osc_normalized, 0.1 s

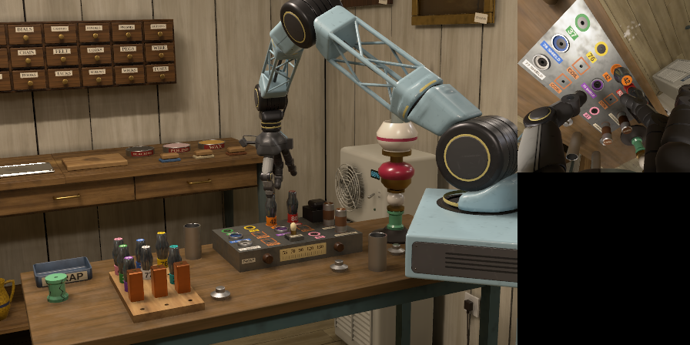R 664 -534 198, 0 -7 -100, 2 -100 7, 58, tips 0 -42 176, 30 123 158, 0 39 178, -30 123 159. Base. Camera 44 1346 669, 33 -92 -21, -94 -33 -3

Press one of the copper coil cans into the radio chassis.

[0.048, 0.152, -0.013, 0.004, -0.002, 0.060, 0.24, 0.000, 0.000, 0.000, 0.000, -0.006, 0.003, 0.000, 0.000, 0.000, 0.000, -0.009, 0.003, 0.000, 0.000, 0.000]
